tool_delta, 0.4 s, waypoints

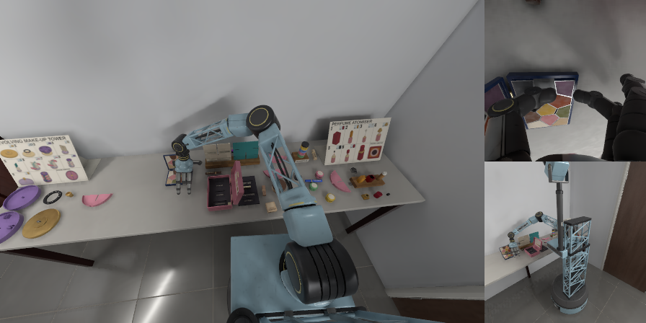R -361 880 569, -14 97 -19, 13 -17 -98, 28, tips 0 -27 158, 30 105 171, 0 24 160, -30 105 171. Base. Camera 1705, 0 78 63, 100 0 0

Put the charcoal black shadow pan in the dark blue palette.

R500500500500500500507t500497500i500516489m500504500r500517489 B500500500
